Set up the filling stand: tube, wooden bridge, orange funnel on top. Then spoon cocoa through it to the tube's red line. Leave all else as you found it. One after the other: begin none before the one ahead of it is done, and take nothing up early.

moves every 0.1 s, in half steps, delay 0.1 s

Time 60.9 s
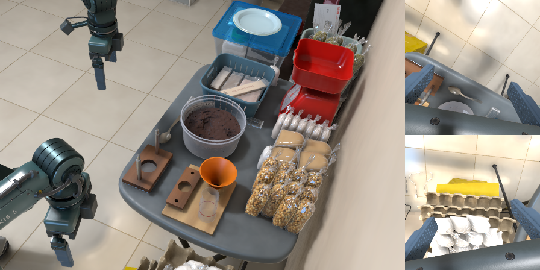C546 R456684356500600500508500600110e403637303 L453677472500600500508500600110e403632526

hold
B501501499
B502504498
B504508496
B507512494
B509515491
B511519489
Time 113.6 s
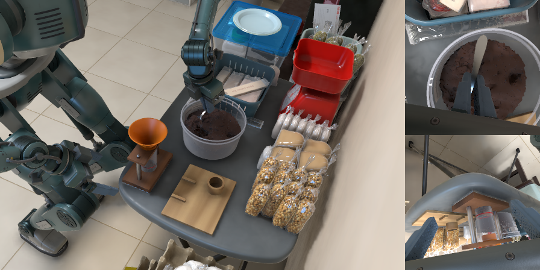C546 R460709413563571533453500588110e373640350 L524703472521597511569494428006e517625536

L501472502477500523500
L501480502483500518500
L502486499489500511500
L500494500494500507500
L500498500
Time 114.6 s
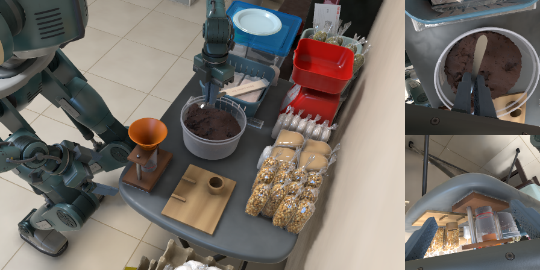C546 R460709413562571533453500588110e373640350 L525696472502600492570493429006e515625549

L471458456500506500500e510478461
L462446444501508497500e513472447
L451440434500508496500e511470437
L446444427501510491500e508466425
L442456427499512481500
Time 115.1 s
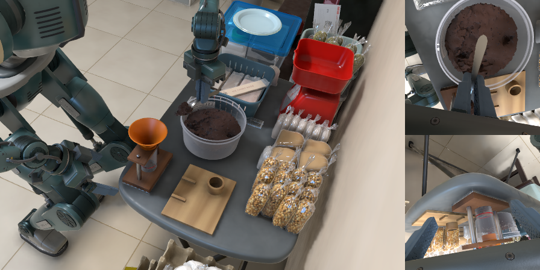C546 R460709413562571533453500588110e373640351 L516685461503600493566492426006e517620538

L439470430499514472500
L442482437497514467500
L448492448497514467500
L468494465495514467500
L488492481493516466500
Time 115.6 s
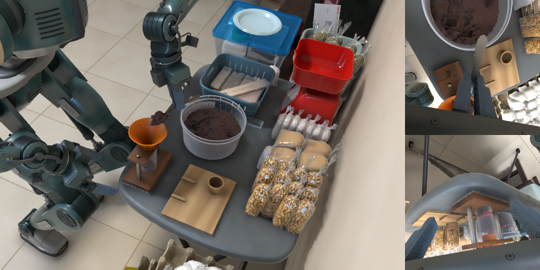C546 R460709413562571533453500588110e373640350 L502678443526596490553477419006e517612516

L496494491491518467500
L497494493491518467500
L497494493491516467500
L496494491491516467500
L496494491491518467500
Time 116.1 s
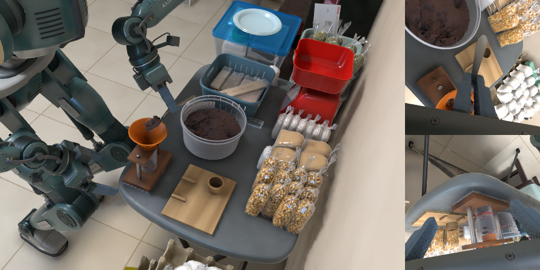C546 R460709413562571533453500588110e373640350 L500676440551583478531458415006e515609509

L494494492492518469500
L493492494492516469500e487488469
L493494494493516466500
L491494493493518466500
L491494493491518467500
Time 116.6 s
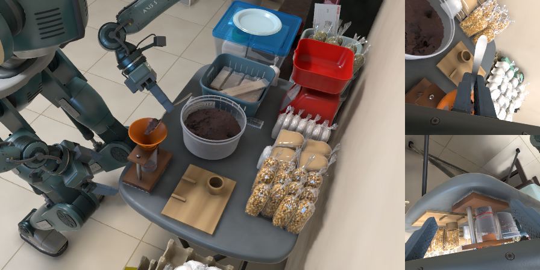C546 R460709413562571533453500588110e373641350 L498675438568563463503446416006e512607501

L491494495490516470500
L491496495491514473500
L492498497494512481500
L495500498497508486500
hold
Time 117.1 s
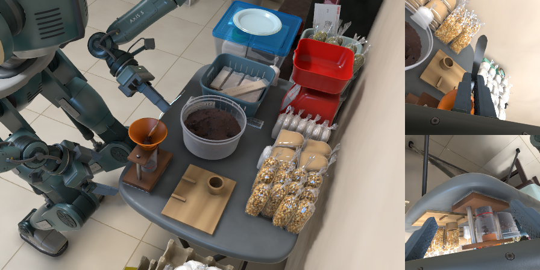C546 R460709413562571533453500588110e373641350 L496673436575541449477443421006e509608493

hold
hold
hold
hold
hold
